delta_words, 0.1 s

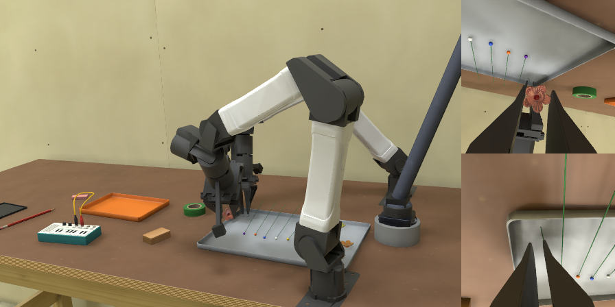R 15 460 1225, -5 95 -31, 97 -2 -22, 12. L -29 403 1050, 16 71 68, -97 1 23, 27. Camera 483, -1 24 97, 100 5 0

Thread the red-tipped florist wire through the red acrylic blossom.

R left 3 up 15 near 1 tipleft 1 L left 2 up 2 near 4 ccw 1 close 1
